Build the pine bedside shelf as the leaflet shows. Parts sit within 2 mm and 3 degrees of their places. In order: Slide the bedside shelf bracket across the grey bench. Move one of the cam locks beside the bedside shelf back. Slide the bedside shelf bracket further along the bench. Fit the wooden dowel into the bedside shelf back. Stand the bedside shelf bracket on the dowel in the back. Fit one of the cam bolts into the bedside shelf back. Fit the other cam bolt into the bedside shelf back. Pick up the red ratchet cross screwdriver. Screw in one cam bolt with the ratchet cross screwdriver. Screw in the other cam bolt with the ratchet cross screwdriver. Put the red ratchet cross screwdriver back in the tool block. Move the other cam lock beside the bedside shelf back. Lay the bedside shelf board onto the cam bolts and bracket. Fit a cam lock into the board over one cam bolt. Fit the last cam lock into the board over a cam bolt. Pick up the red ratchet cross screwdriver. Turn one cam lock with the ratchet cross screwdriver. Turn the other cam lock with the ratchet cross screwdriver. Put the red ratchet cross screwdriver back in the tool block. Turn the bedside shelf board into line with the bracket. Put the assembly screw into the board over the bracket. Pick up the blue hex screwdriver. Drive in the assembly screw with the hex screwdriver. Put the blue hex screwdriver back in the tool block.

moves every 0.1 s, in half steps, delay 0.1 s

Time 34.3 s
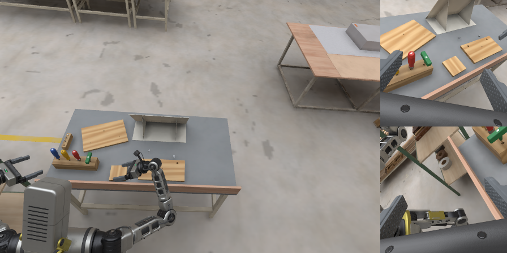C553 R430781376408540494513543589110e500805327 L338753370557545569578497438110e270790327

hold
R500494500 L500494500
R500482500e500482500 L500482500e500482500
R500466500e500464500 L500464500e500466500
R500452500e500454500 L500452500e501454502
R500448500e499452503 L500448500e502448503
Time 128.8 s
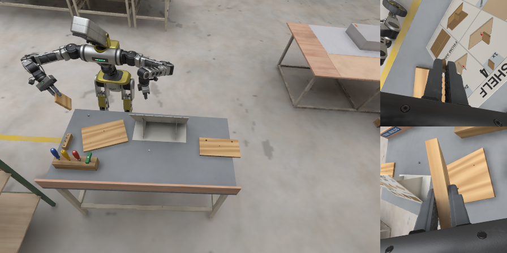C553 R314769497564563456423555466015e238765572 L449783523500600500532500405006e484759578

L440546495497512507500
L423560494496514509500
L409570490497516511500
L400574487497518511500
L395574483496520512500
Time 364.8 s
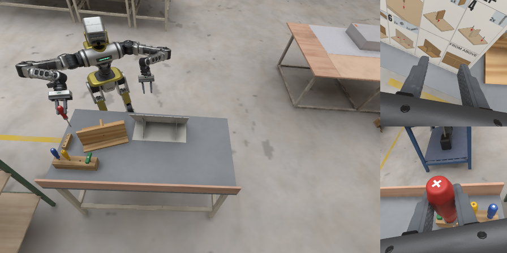C553 R343748447520547414403500478027e267738520 L451785536513582444402500478042e476761628

hold
B500500495
B500500482
B500500464
R496500500 L496500498 B500500449
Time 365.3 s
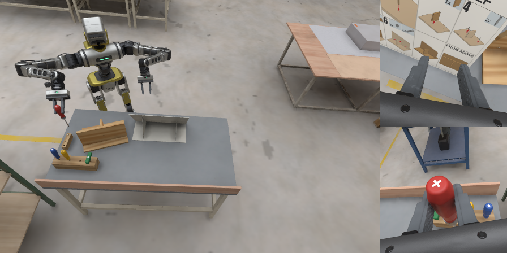C553 R338748447517547413402500481027e265738522 L448785533511582443402500482042e477761625

R496500500 B500500441
B500500441
B500500448
B500500462
B500500481
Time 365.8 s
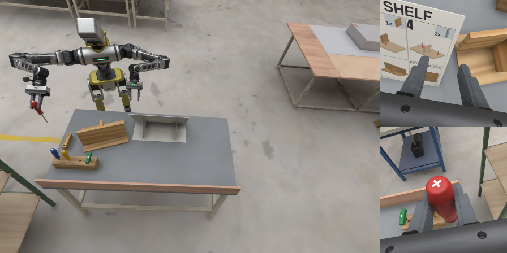C553 R302748453499547412400500501027e247738541 L428785514499582442400500502042e475761599

R504500500 L503500501
L504500502
hold
hold
hold
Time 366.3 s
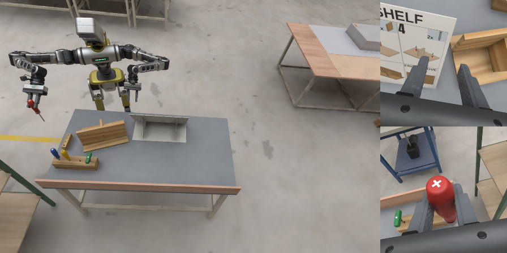C553 R300748454497547412400500503027e245738544 L427785513498582442400500504042e475761595

hold
R519506512 L483498487500512500500
R538516523501502502500 L466496472500524500500
R561526537505504504500 L456498464500530500500
R577532549505504504500 L455500465500532500500
R590540557504506502500e553464465 L459502469500530500500
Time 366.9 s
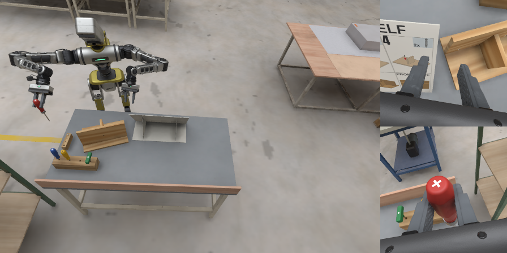C553 R307752458496548412400499504027e248736542 L420784508490582443402500518042e472761590

R596548563504506500500e567462461 L465504474500526500500
R597556565507508496500e577468457 L467508473500524500500
R592564565507508493500e583478455 L464510473498526501500
R588570566506508487500 L463512471498526501500
R583572566506508482500 L464512473500526500500
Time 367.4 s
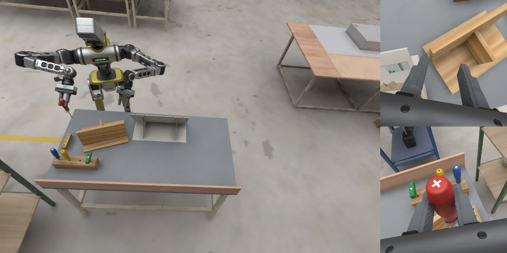C553 R332766475491552415401500511027e266727531 L410786500476582448410500543042e468763582

R571566557505508478500 L465514474500524500500
R557558547507508477500 L467518473500524500500
R541546536506508480500 L461524472500526500500
R531536528504506483500 L457530468500532500500
R530534526505506481500 L443544458500542500500
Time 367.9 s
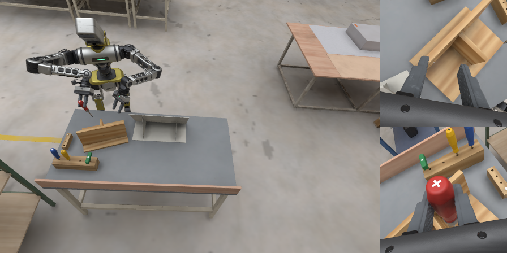C553 R349782490494558419403517519027e284731522 L401790492464582455422500563042e461765573

R533542531506508475500 L433560450500548500500
R544558541509510466500e538536481 L431570449500550500500
R558574551512514455500e545550477 L438568454498546501500
R561582556516518446500e540564477 L455556465498534501500
R558582556520520441500 L471540476499524498500
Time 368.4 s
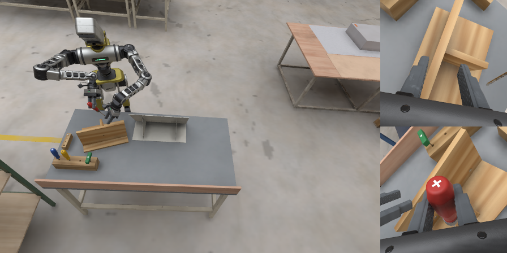C553 R361796500504564423414541529027e294739517 L384806480448582475455499589042e441772559

R553578552523520439500 L485520488499512498500
R547572546524522440500
R541564540525524442500
R537560536528524443500
R532556532531524443500 L500500500500500500500
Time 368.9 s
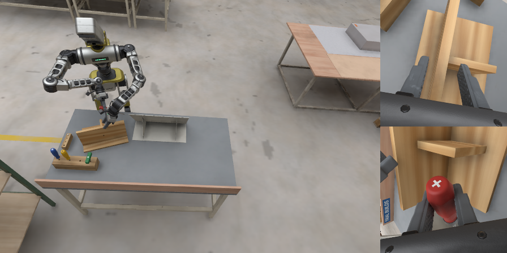C553 R374817514527571435454569556027e298761514 L380812476446582480465500594042e433773555

R529550531533526447500e477572512
R527546528534528448500e476566515
R525542525535528450500
R520540521539528452500
R518536517540530454500
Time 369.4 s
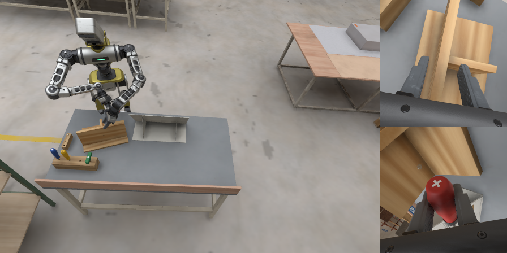C553 R382830522548570447505558582027e292782518 L380812476446582480465500594042e433773555

R517532516542530458500
R516530514543530459500
R513526513544530461500e471544530
R512524511547532462500e474538530
R510520508549532465500
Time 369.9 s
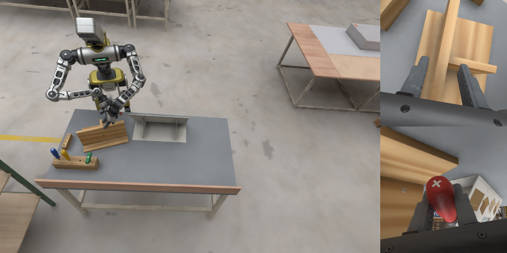C553 R387839526562568460544512589027e284797526 L380812476446582480465500594042e433773555

R509516506549532469500
R507514503550530471500
R506512501553530472500
R503510501554530473500
R504506500553530476500
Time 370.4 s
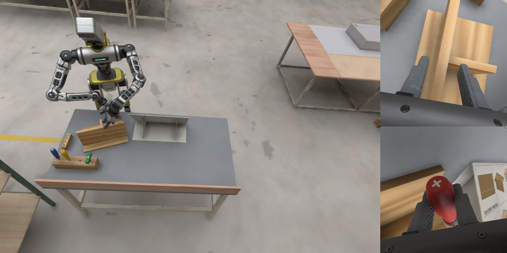C553 R389844527571565472564458564027e278805534 L380812476446582480465500594042e433773555

R503506498547528478500
R503504501542524481500e488510515
R502504499533518484500
R502502499523512488500
R501502502513506494500
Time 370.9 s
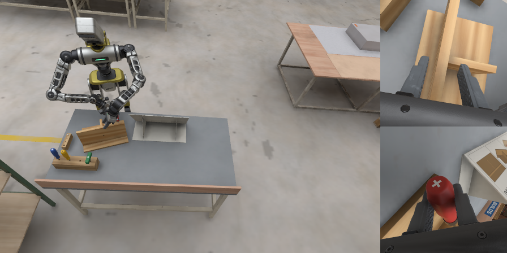C553 R390845527577561482564426523027e275809539 L380812476446582480465500594042e433773555

R500500500
hold
hold
L490512495
L479526492
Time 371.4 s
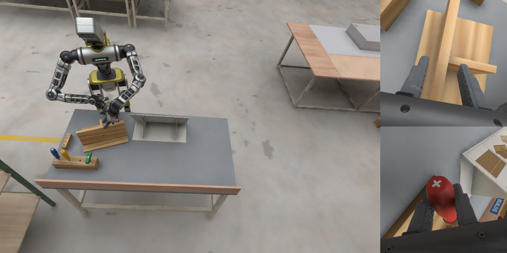C553 R390845527578560483562424517027e275810539 L380812476446582480465500594042e433773555

L473534491
L476534491
L479532492
L481528493
L489516497
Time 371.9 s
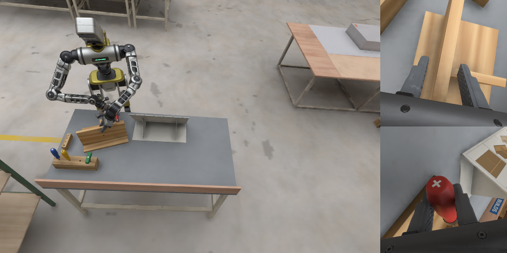C553 R390845527578560483562424517027e275809539 L374820474446582480465500594042e426776553

L496506500
hold
hold
L502500499500502500460
L500500500500502500460
L500498500498500501476
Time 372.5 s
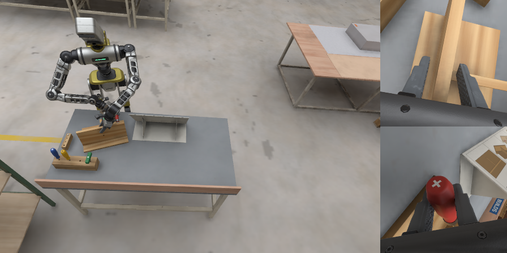C553 R390845527578560483562424517027e275809539 L373822474446582481466500594024e425777553

hold
L500504500
L500512500
L500516500
L500516500500500500500
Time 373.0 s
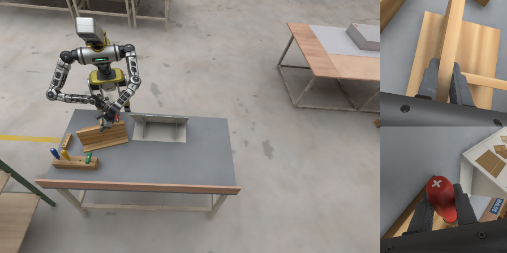C553 R390845527578560483562424517027e275809539 L373822474446582480466500594016e425777553

hold
hold
R501482497
R501464497
R500456496
R500462496
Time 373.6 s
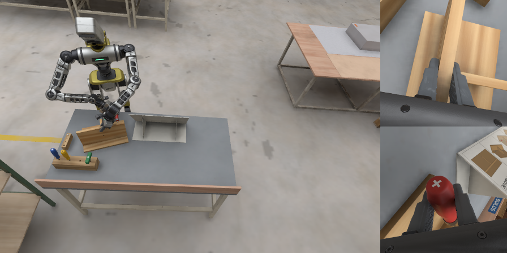C553 R390841527578560483562424517027e275808538 L373822474446582480466500594016e424777553

R500476496
hold
hold
hold
R500516493 L499526503500496500500
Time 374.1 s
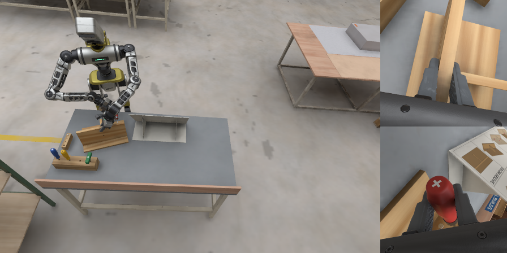C553 R390836527578560483562424517027e274807537 L373822474446582480466500594016e424777553

R500532488 L499534506500492500500
R499542484499500498500 L499536506
R499544484
R499540484 L498538504
R500532486
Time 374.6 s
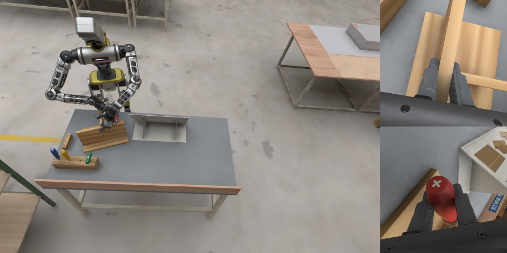C553 R390845523579559483562423518027e274808538 L373822474446582479465501594016e426777553

R502520487500502500500
R503508486e506496491
R504502483e506490487
R505500481497500507500e512490485
R502506480487496536500
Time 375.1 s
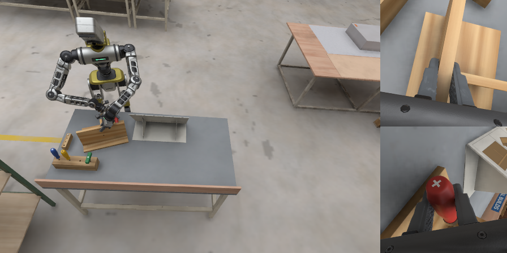C553 R390849521578560482562424518027e276809538 L373822474446581479465501594016e425777553

R498508478475494570500
R493508478471492586500
R490506476468492588500e632454447
R489504474468490588500e642452464
R489500474468490588500e646454485
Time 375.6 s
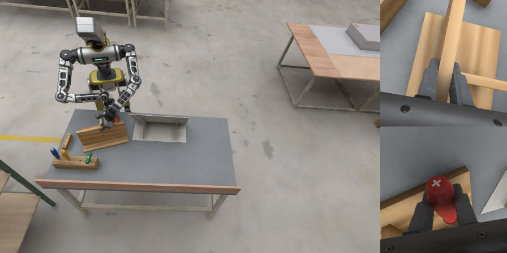C553 R388851521527590467593484532027e298802527 L373822474446581479465501594016e425777553

R491496475468490588500
R492492476470492577500
R501496483491496515500
R510500486515500448500
R513502487525502416500e362522475
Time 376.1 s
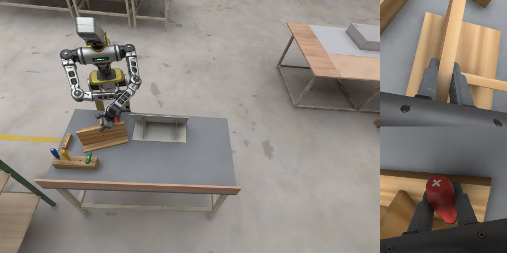C553 R386851519487587452588532534027e326795529 L373822474446581479465501594016e425777553

R517500489530506411500e353528495
R517498489530508411500e355534517
R517496489530508411500e363538538
R516494488531508410500e379536552
R513490487527508422500e408528550
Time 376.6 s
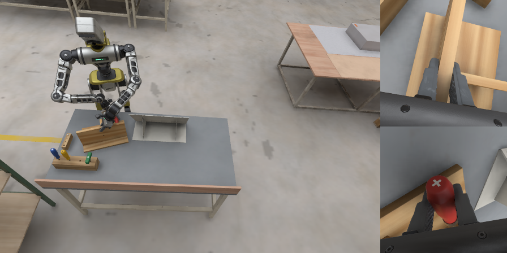C553 R389850521557579477582449527027e289804529 L373822474446581479465501594016e425777553

R502496485504504483500
R496504482481500549500
R493504481471498582500
R488504481468494588500e631456449
R487502480466490589500e640452465
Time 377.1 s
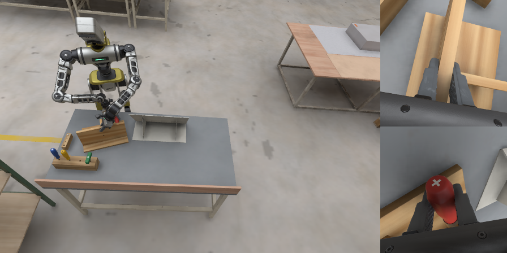C553 R389851520541587472590467529027e291804530 L373822474446581479465501594016e425777553

R487498480466490589500e643456487
R487496480468490588500e642460508
R490492480471492575500
R499496484492496514500
R509500488513500449500
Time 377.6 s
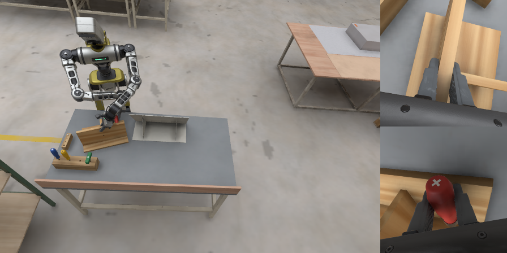C553 R385850519478584450584542533027e327795529 L373822474446581479465501594016e425777553

R514502489524502417500
R517500489528506409500e356530495
R518496491528508409500e356532514
R517494489530508411500e364536535
R517492489530508411500e379536552
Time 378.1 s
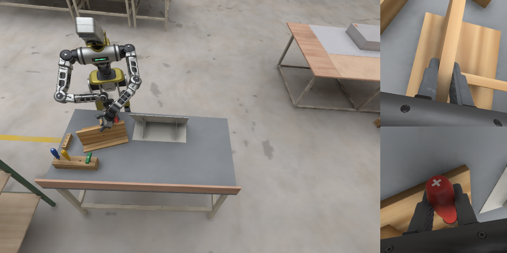C553 R389851520544586473588465531027e296802527 L373822474446581479465501594016e426777553

R511492488525508423500
R503496486506504482500
R495504484481500549500
R492504484471498582500e609464444
R488504481468494588500
